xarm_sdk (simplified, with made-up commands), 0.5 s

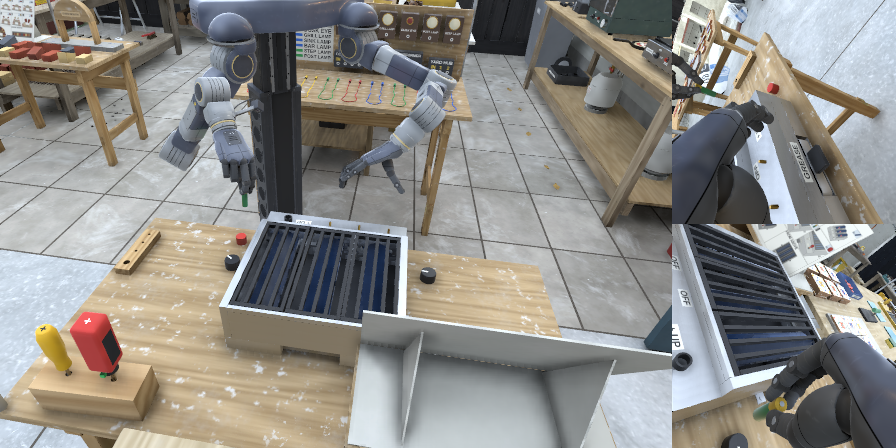R 416 -336 209, 15 -8 -98, 99 4 15, 5, tips 15 36 125, 25 55 126, 6 56 125, -10 42 56, -22 41 51. L 514 -22 160, 26 -22 -94, 65 76 0, 96, tips 15 31 112, 21 -124 112, 4 -125 114, -12 -125 109, -29 -120 89. Base. Camera 1248 -620 761, -66 44 -61, 53 85 4
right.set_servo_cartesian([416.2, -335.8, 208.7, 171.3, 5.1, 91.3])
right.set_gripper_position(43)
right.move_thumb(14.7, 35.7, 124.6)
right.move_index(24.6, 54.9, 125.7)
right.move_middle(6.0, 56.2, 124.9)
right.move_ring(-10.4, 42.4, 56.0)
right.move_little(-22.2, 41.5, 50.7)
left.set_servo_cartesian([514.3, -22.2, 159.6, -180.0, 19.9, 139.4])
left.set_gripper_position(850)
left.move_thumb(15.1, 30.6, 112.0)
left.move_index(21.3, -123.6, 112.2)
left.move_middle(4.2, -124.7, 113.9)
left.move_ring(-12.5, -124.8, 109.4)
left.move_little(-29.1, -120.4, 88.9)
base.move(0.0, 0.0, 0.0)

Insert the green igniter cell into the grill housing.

right.set_servo_cartesian([449.1, -240.6, 186.7, 168.9, 6.3, 79.0])
right.set_gripper_position(0)
right.move_thumb(16.7, 46.7, 121.4)
right.move_index(22.7, 47.9, 123.1)
right.move_middle(5.9, 52.3, 123.0)
right.move_ring(-10.6, 42.6, 55.9)
right.move_little(-21.9, 41.5, 50.5)
left.set_servo_cartesian([514.7, -21.7, 159.1, -180.0, 19.9, 139.4])
left.move_thumb(14.2, 30.6, 112.3)
left.move_middle(4.3, -124.8, 113.8)
left.move_ring(-12.4, -125.5, 109.8)
left.move_little(-29.4, -120.1, 89.2)
